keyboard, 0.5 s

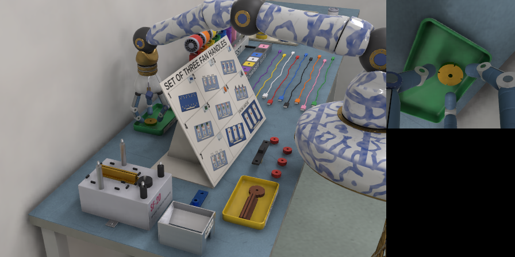R -135 681 1302, 1 100 1, -92 0 40, 48, tips 0 -32 146, 28 16 147, -28 16 146. Base. Camera 714, 0 49 87, 100 0 0

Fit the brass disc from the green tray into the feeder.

> f13
